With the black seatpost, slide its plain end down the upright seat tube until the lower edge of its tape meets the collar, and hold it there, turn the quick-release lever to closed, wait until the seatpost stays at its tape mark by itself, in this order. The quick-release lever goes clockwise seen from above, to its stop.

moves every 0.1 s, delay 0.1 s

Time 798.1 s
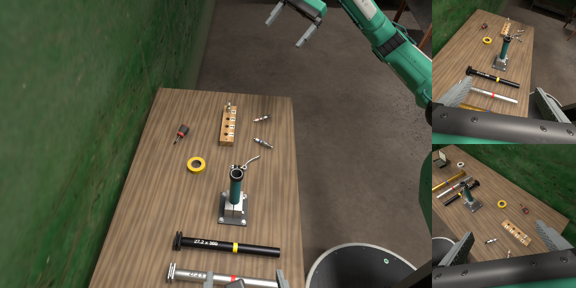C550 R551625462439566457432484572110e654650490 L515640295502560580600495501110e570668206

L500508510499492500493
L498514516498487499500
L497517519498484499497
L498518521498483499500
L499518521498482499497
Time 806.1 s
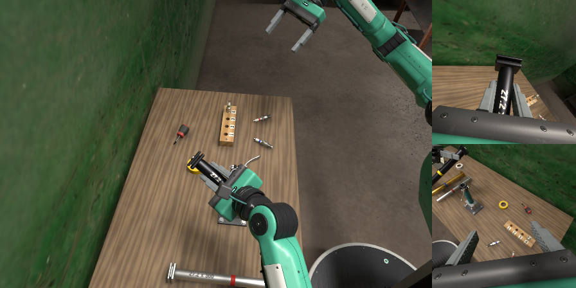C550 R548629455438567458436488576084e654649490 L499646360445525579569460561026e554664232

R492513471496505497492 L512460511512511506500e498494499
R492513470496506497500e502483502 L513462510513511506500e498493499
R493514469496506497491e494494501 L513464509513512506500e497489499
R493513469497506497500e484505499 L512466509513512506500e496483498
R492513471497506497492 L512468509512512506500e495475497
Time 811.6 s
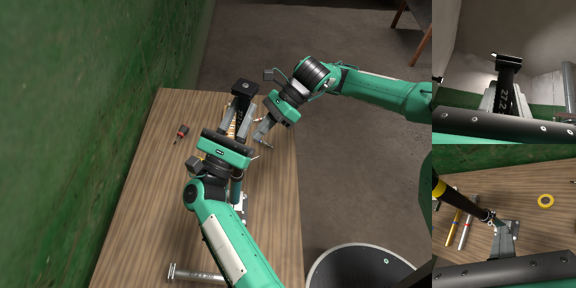C550 R528660391439572467476523594000e608671472 L518608372540435565586501449026e543633256

L502498499
L502501499
L502503499
L502503499
hold
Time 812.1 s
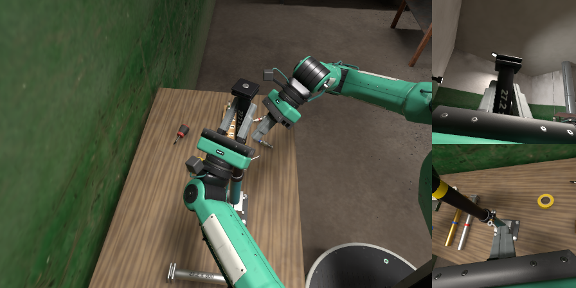C550 R528660391439572467476523594000e608671472 L519608372540435565586501449026e543633256

L501502499
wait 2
L500501498
L499499498
L499499498
L499498498
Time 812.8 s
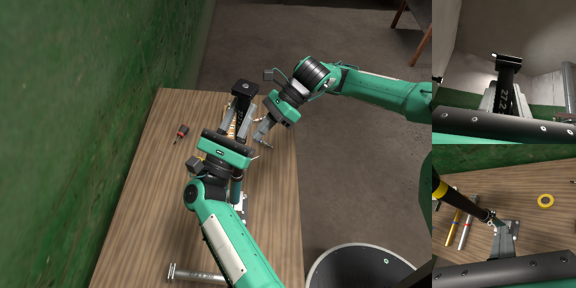C550 R528661392439572467476523594000e608671472 L518608372540435565586501449026e543633256

hold
L502498499
L502499499
L502500499
L502501499
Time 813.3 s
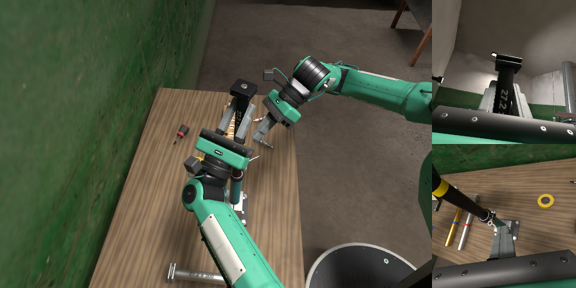C550 R528660391439572467476523594000e608671472 L518609372540435565586501449026e543634257

L502501498501500501500
L502500498
hold
hold
R501503499499500500500 L501509499
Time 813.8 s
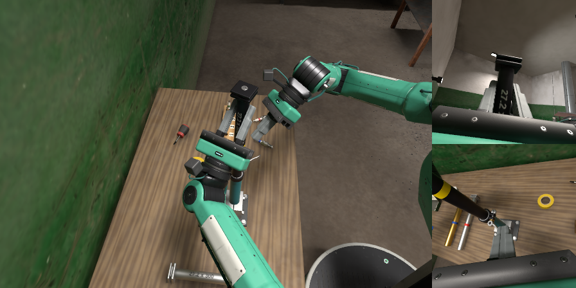C550 R528660391439572467476523594000e608671472 L518609372540435565586501449026e543634257

R501509499 L502519499
R501514499 L502526499
R502518499 L502526499
R502520499 L502529498
R502520499 L502528498
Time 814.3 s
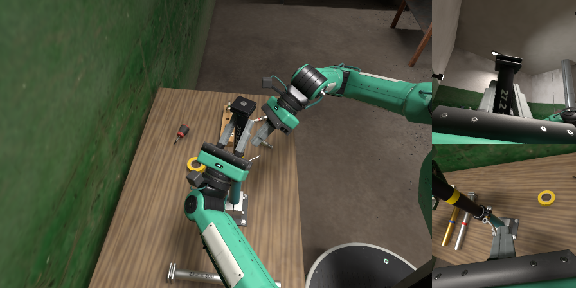C550 R529669392439572466476524594000e613675472 L518623373540436565586501449026e543641258

R502517498 L502528498501500501500
R502513498 L502526497
R502509498 L502523497
R501506499 L503518497
R501503499 L503510497
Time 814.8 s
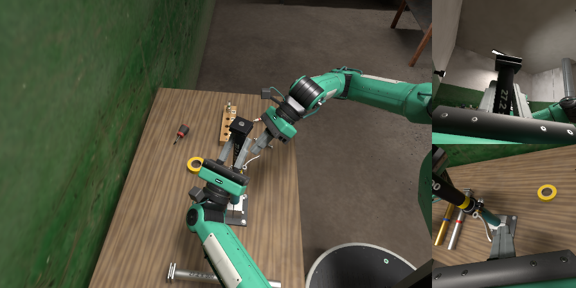C550 R529676392439572466476524594000e616678473 L518636373540436565586501449026e543648259

hold
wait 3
R501498498
R502497498
hold
R501498498
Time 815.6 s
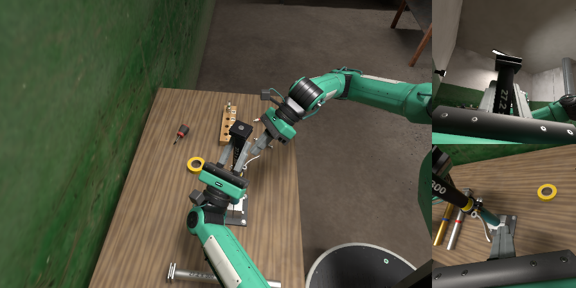C550 R529676392439572466476524594000e617678473 L518638373540436566586501449026e544649260

hold
hold
R509499491
R516499483
R520499479
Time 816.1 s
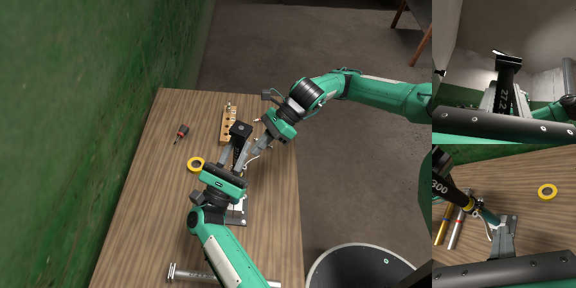C550 R531676389439572466476524594000e616679472 L518638373540436566586501449026e544649260

R520499477
R517499474
R513498471
R506498470499503500500
R499499471499507501500
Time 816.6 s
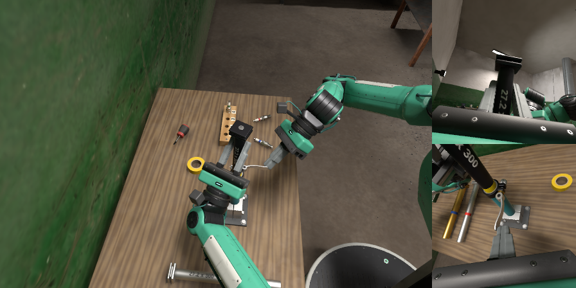C550 R539676376439572466476524594000e607684464 L518638373540436566586501449026e544649260

R493499474499509502500
R490499478499511502500
R489499483499511502500 L503497497
R488499485499509502500
R485499486499508502500
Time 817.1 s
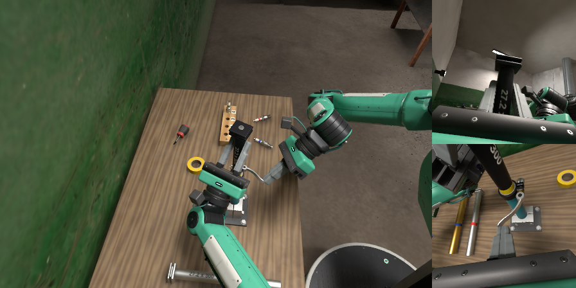C550 R535677366432569478494525597000e595689451 L518638373540436566586501449026e544650260

R483499486499507503500
R480499487499507503500
R477499488499508503500e486494488
R474499489499509504500e484486494
R472499491499509505500e485483497
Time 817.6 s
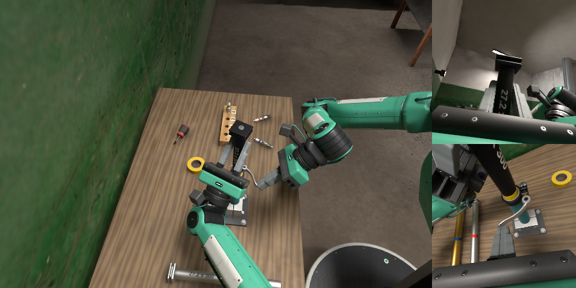C550 R530677362427568489509525596000e587686443 L518638373540436566586501449026e544650260

R470499494499509505500e486483498
R469499497499510505500e488483499
R472499499499509505500e490484500 L503497497
R476499501499507504500e494489501
R481499501
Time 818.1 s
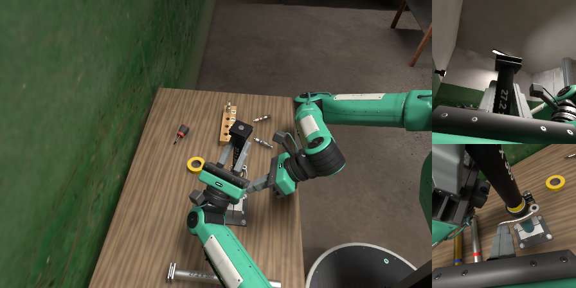C550 R522677361424565502525526593000e580678441 L518638373540436566586501449026e544650260

hold
hold
R493498500e500492507 L503497497501500501540
R503497500e499483513 L503497497501500501540
R515494503500495502500e503474522 L501499497501500500540
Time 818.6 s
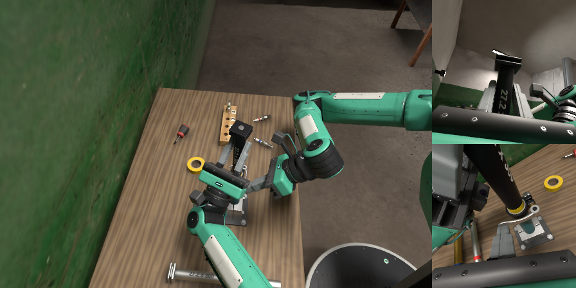C550 R522677361424565503527526593000e580677442 L518638373540436565586501449039e544650260

R525491508501490500500e511477530 L501498498500500500540
R525487515500487498500e519482534 L499496492500500501540
R519485518500484497500e526484538 L492495482500500501520
R515485520501482497500 L483495470
R513485519501483496540 L479493462
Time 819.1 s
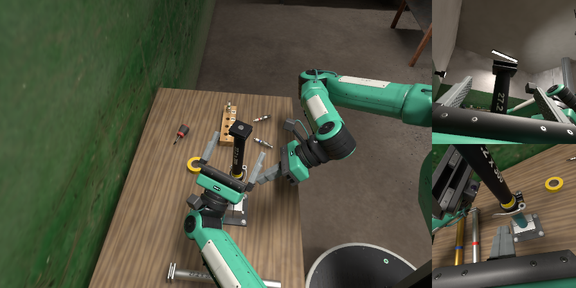C550 R532671367426566487506526596000e590664462 L515637367540436565586502449110e544648255

R513486517501484496540 L480493461
R512487515501486497540 L482494465
R510489512500489498540 L486495474
R507493508500493499540 L492496484
R503497503500497499540 L496498492
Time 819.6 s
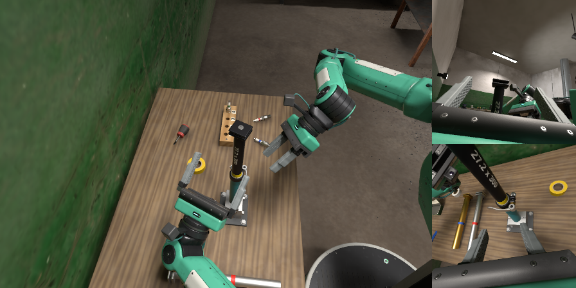C550 R538665376435570470483525595077e604657474 L505634350540436565586502449110e545646248

R501498500500499499524
R501498499500500500500 L501499498
hold
hold
hold
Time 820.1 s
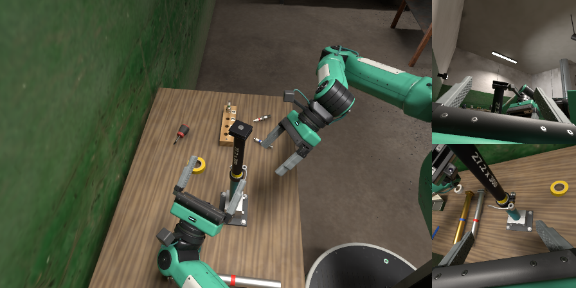C550 R538664376436571469482525595110e604657474 L504634348540436565586502449110e545646248

hold
hold
hold
hold
hold
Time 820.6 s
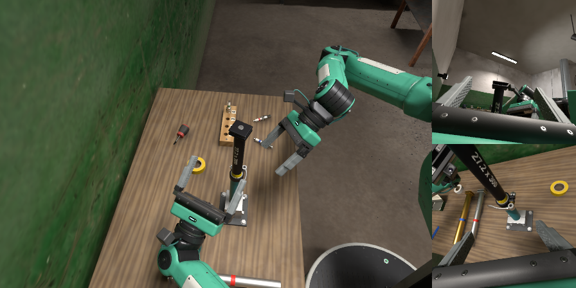C550 R538664376436571469482525595110e604657474 L504634348540436565586502449110e545646248

hold
hold
hold
hold
hold
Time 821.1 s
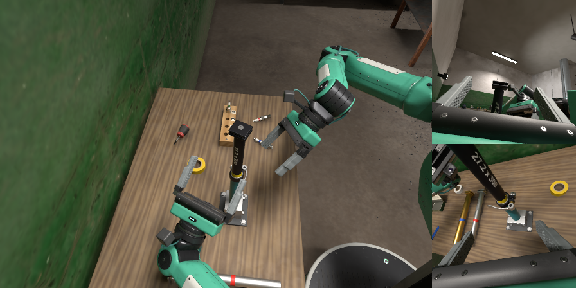C550 R538664376436571469482525595110e604657474 L504634349540436565586502449110e545646248

hold
hold
hold
hold
hold
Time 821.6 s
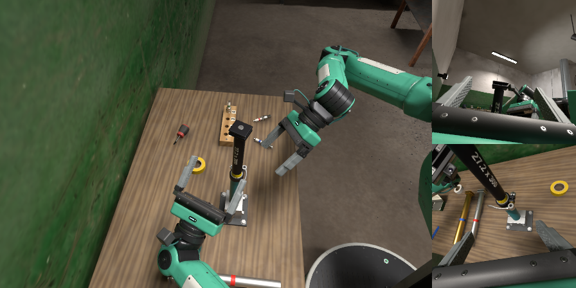C550 R538664376436571469482525595110e604657474 L504634349540436565586502449110e545646248

hold
hold
hold
hold
hold
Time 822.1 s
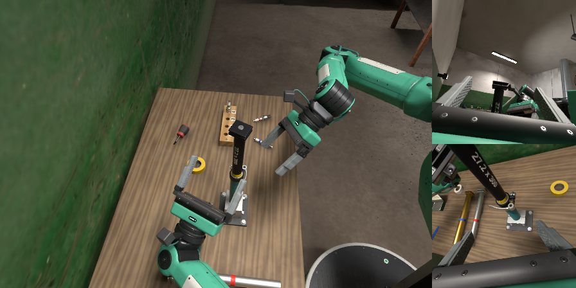C550 R538664376436571469482525595110e604657474 L504634349540436565586502449110e545646248

hold
hold
hold
hold
hold
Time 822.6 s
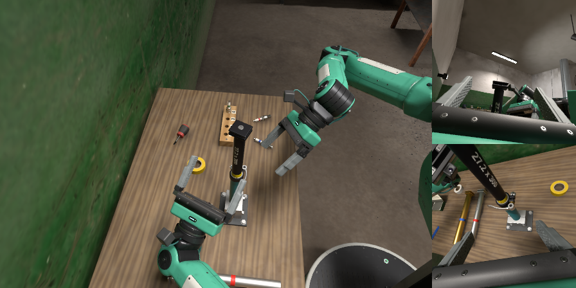C550 R538664376436571469482525595110e604657474 L504634349540436565586502449110e545646248

hold
hold
hold
hold
hold
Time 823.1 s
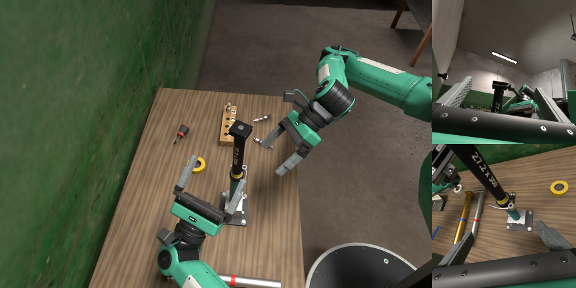C550 R538664376436571469482525595110e604657474 L504634349540436565586502449110e545646248

done
